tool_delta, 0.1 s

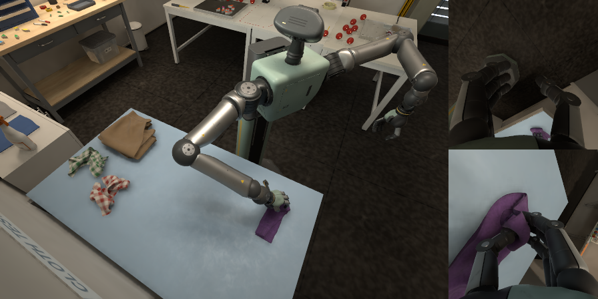R 286 986 416, 59 79 19, 75 -62 24, 9, tips 0 -14 145, 23 3 147, 0 13 147, -23 3 146. L 829 829 731, 0 100 0, 27 0 -96, 43, tips 0 31 145, 23 -30 146, 0 -30 147, -23 -30 147. Base. Camera 1824, 0 80 60, 100 0 0

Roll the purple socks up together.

R500495503512500500491t500510496i500496498m500493498r500495499 L500500500500500500501t500500500i500500500m500500499r500500499 B500500500
